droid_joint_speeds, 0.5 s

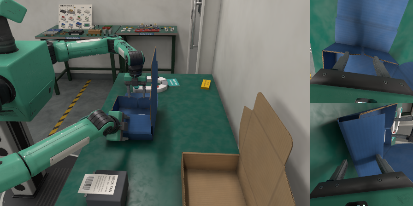R joints 80 62 -84 114 -75 43 -129, 571 -169 91, 25 71 -66, 3 67 74, 79. L joints 88 33 -83 99 90 -96 -24, 583 119 87, -2 0 -100, 100 -1 -2, 68. Torso joints 511. Base. Camera 738 -918 687, -5 85 -53, 100 5 -1

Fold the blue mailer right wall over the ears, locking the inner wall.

[0.26, -0.31, -0.20, 0.18, -0.94, 0.39, 0.91, 0.48, 0.00, 0.00, 0.00, 0.00, 0.00, 0.00, 0.00, 0.36, 0.001, 0.000, 0.000, 0.000]
